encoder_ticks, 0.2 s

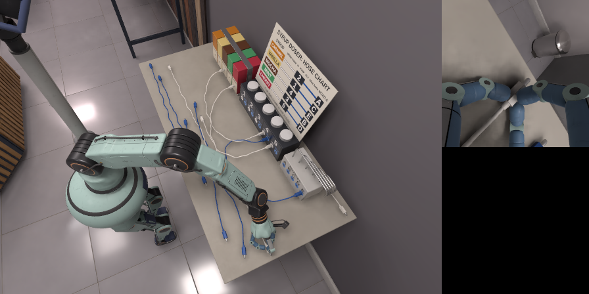R joints 35 58 80 110 -33 -3, 471 -507 10, 0 -66 -75, -88 -36 32, 12, tips 0 -15 132, 9 5 129, -12 9 132. Torso joints 318. Base. Camera 246 -564 1086, 20 45 -87, 91 -40 -1
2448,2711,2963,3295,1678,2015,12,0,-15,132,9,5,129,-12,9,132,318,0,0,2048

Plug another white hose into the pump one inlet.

2447,2692,2972,3301,1670,2004,0,0,-12,131,10,6,130,-10,5,130,318,0,0,2048
